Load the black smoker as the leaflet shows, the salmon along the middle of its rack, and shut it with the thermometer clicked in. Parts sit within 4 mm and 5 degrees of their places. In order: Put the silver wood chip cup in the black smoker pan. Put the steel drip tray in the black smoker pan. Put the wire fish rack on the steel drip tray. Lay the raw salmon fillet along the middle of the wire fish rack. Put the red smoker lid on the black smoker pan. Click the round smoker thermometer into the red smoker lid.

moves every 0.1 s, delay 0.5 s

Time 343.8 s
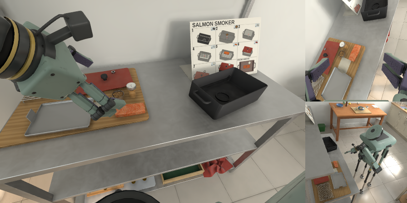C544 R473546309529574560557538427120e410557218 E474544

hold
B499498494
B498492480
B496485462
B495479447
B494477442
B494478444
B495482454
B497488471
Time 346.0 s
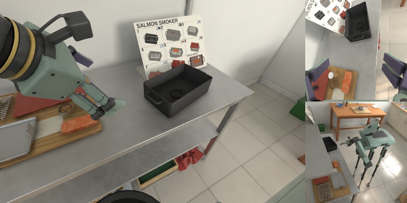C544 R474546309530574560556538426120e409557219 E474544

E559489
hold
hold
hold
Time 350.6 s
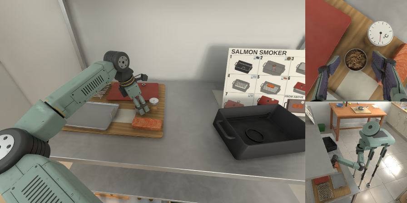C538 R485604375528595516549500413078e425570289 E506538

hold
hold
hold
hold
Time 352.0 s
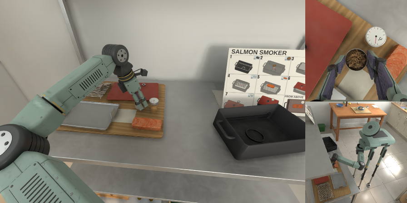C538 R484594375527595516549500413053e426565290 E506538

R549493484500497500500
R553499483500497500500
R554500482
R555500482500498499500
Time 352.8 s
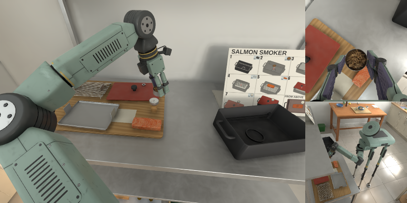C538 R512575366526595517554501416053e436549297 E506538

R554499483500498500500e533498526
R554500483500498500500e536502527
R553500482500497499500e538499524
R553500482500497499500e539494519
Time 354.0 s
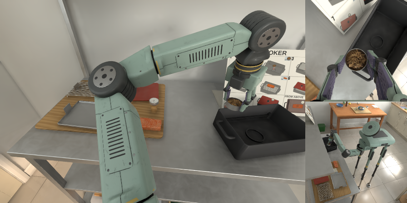C538 R580575345524595520564500423053e480545324 E506538

R516503494501499499500
R507501499
R502500500
hold
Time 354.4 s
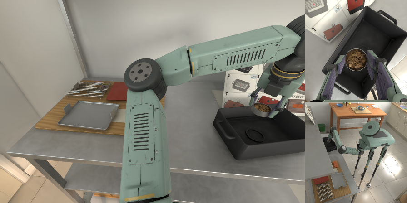C538 R600576339523595521567500426053e500545328 E506538

hold
hold
hold
hold
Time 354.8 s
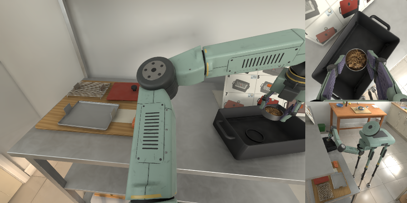C538 R605577337523595522568500427053e504545327 E506538

hold
R498505500
R497513500
R498524500
R500532500
R500537500
R500537500
R500534500
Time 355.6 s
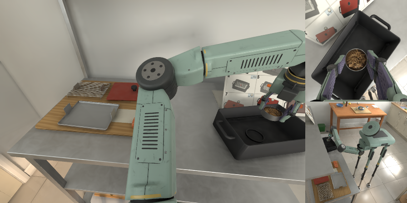C538 R604579337523595522568500427053e503546328 E506538

R499531500
R499523500
R500515499
R500510499
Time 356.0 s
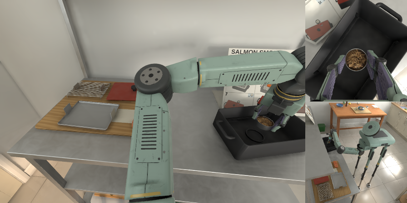C538 R604593337523595522568500427053e501552330 E506538

R500508500
R500505500
hold
hold
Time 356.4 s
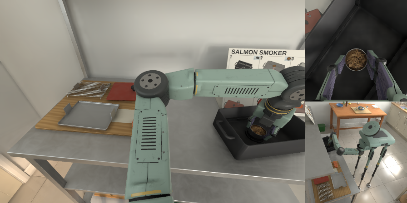C538 R604604337523595522568500427053e500556332 E506538

hold
R500500500500500500513
hold
hold
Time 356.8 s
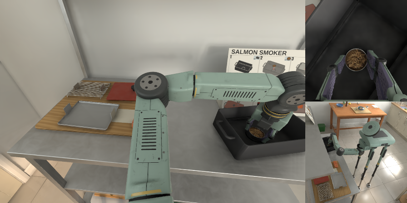C538 R604606337523595522568500427053e500557332 E506538

hold
hold
hold
R500494500
R500486500
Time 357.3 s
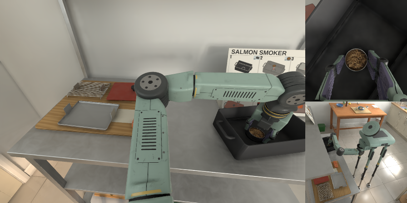C538 R604606337523595522568500427065e500557332 E506538

R500474500
R500463500
R499453501e504483494
R496448501
R485455502500499500500
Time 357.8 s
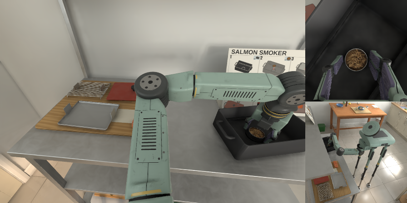C538 R604604337523595522568500427066e500556331 E506538

R473464503500497500462
R459481505500496500500
R449492507500495500500
R445500508500495500500
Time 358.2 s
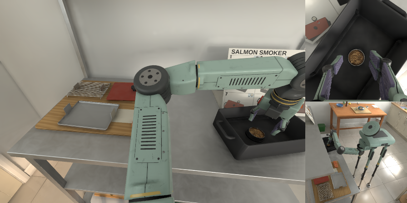C538 R603588337523595522568500427066e501549329 E506538

R442502508500495501500e449510491
R442503507499495501500e451512489
R442503507499494501500e451512486
R443502507500494501500e454512483
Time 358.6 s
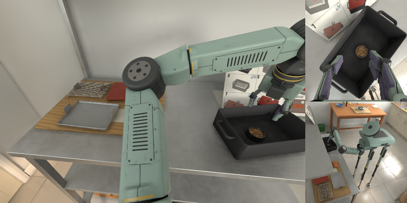C538 R591575339523594523571500429066e488545326 E506538

R443502507500494501500
R443502508500494500500
R444502508499495500500
R443502507499495501500e457503465
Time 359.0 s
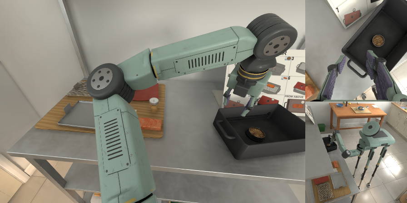C538 R567575341522594525576500435043e466549321 E506538

R442502507500494501500e459501461
R444501507500494501500
R444502507500494500500e468507463
R443502508500494500500e470501458
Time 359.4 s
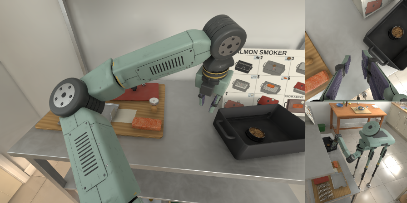C538 R543576344520594527581500441028e448556312 E506538

R443501507500494501500e474504461
R443501507500495501500
R444502507500495500500
R443502508500494500500e483501462
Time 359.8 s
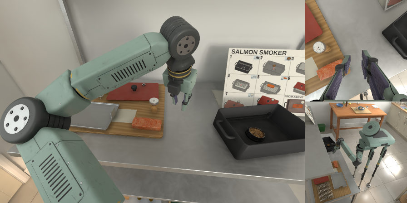C538 R519576347517594528585500448028e432558296 E506538

R443501507500494500500e487496463
R444501507500494501500
R443502507500494501500
R444502507500495500500
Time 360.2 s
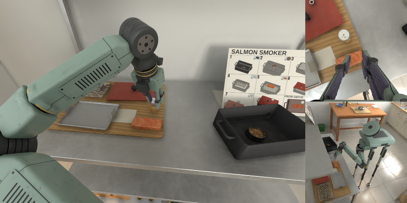C538 R495577349515594530589500455028e422562280 E506538

R444501507500495500500
R443501507500494501500
R443501507500494501500
R445502507501494501500
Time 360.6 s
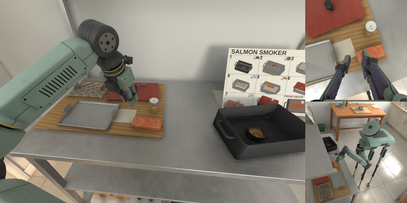C538 R471578352513594531593500462028e417563267 E506538

R444502508501494500500
R443501508501494500500
R445501508500495501500
R446505508500495501500
